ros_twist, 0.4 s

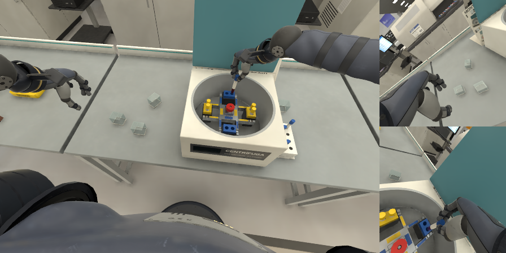R 635 -62 240, 1 3 -100, 82 57 3, 7, tips 14 35 124, 24 56 126, 6 58 125, -10 43 56, -22 42 51. L 380 420 279, 0 0 -100, -99 -15 0, 44, tips 15 -17 124, 24 -76 126, 7 -76 125, -10 -40 66, -21 -39 59. Base. Camera 117 15 666, 51 11 -85, 21 -98 0

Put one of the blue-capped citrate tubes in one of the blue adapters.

right_twist: {linear: {x: 0.000, y: -0.001, z: -0.025}, angular: {x: 0.00, y: 0.00, z: 0.00}}
right_gripper: {position: 0.000}
right_thumb: {thumb_x: 0.000, thumb_y: 0.000, thumb_z: 0.000}
right_index: {index_x: 0.000, index_y: 0.000, index_z: 0.000}
right_middle: {middle_x: 0.000, middle_y: 0.000, middle_z: 0.000}
right_ring: {ring_x: 0.000, ring_y: 0.000, ring_z: 0.000}
right_little: {little_x: 0.000, little_y: 0.000, little_z: 0.000}
left_twist: {linear: {x: 0.000, y: 0.000, z: 0.000}, angular: {x: 0.00, y: 0.00, z: 0.00}}
left_gripper: {position: 0.043}
left_thumb: {thumb_x: 0.000, thumb_y: 0.000, thumb_z: 0.000}
left_index: {index_x: 0.000, index_y: 0.000, index_z: 0.000}
left_middle: {middle_x: 0.000, middle_y: 0.000, middle_z: 0.000}
left_ring: {ring_x: 0.000, ring_y: 0.000, ring_z: 0.000}
left_little: {little_x: 0.000, little_y: 0.000, little_z: 0.000}
cmd_vel: {linear: {x: 0.000, y: 0.000}, angular: {z: 0.000}}
